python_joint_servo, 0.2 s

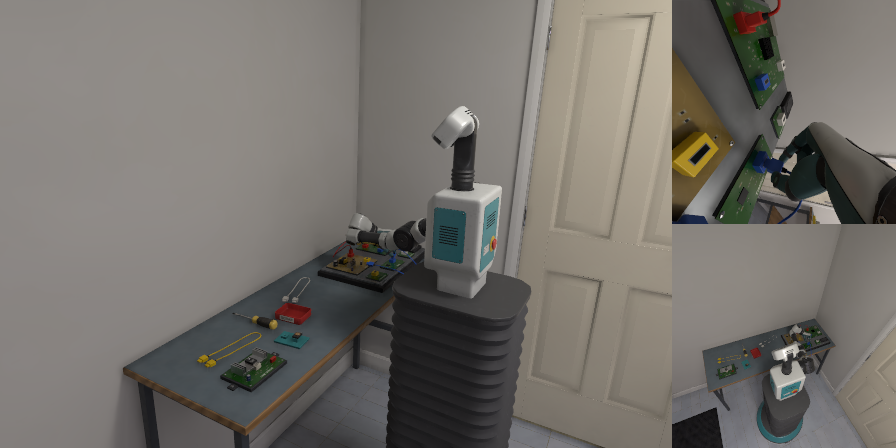R joints 48 15 33 -40 -104 59, 447 -493 87, -65 -7 -76, 5 -100 5, 6, tips 17 32 124, 15 62 125, 6 46 62, -10 43 56, -22 42 51. Torso joints 375. Base. Camera -448 1356 888, 52 -80 -31, -84 -55 1
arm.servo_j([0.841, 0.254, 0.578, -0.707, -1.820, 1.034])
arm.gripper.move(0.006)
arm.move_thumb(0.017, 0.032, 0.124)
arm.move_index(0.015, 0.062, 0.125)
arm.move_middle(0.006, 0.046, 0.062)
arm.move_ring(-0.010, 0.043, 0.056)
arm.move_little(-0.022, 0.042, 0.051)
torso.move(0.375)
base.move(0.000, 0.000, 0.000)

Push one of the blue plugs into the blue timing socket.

arm.servo_j([0.935, 0.255, 0.390, -0.701, -1.773, 1.039])
arm.gripper.move(0.000)
arm.move_thumb(0.018, 0.055, 0.115)
arm.move_index(0.019, 0.038, 0.115)
